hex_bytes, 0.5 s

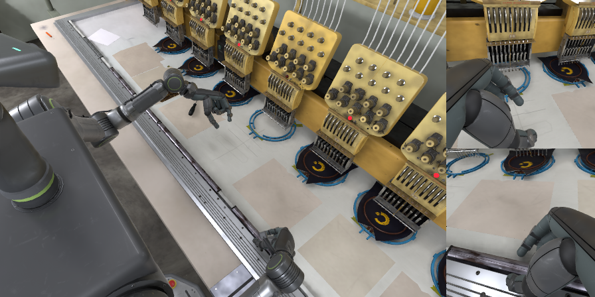R 132 942 406, -49 77 41, 78 17 60, 18, tips 18 31 148, 18 82 150, 8 50 86, -11 47 77, -26 46 71. L -2 802 826, 37 80 -48, -80 0 -61, 27, tips 18 -24 148, 18 -87 150, 7 -52 88, -12 -48 79, -26 -47 71. Camera 975, 0 76 65, 100 0 0

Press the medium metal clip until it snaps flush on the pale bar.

8D785E7517CB68255FD8D800800800800800800801808813800808812800800800800800800800800800C31800800800800800800800800800800800800800800800
